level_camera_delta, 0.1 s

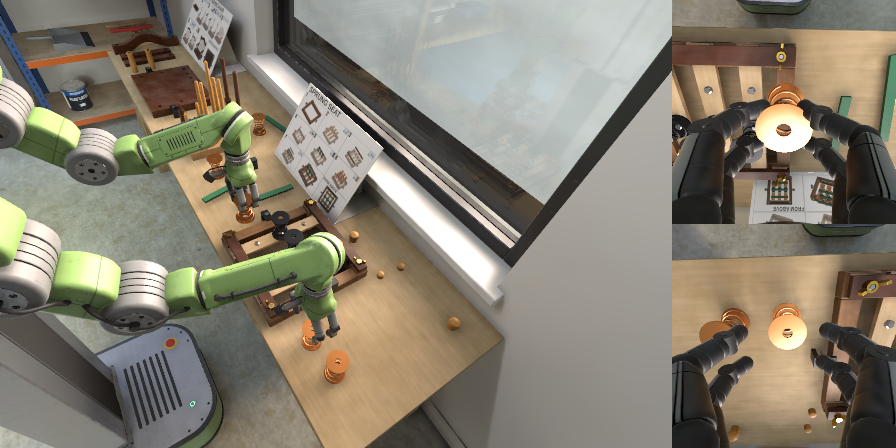R 20 779 384, 0 100 1, -55 0 84, 68, tips 18 -42 146, 18 42 147, -18 41 146, -18 -42 147. L -189 741 716, 0 100 1, -55 -1 84, 24, tips 19 19 145, 18 -21 145, -18 -20 145, -18 21 145. Base. Camera 911, 7 75 66, 100 -9 0

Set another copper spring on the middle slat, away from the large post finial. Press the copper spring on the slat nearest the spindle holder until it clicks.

R502501503500500500499t500500500i500500500m500500500r500500500 L502502503500500500485t499476488i502534483m502536480r502467483
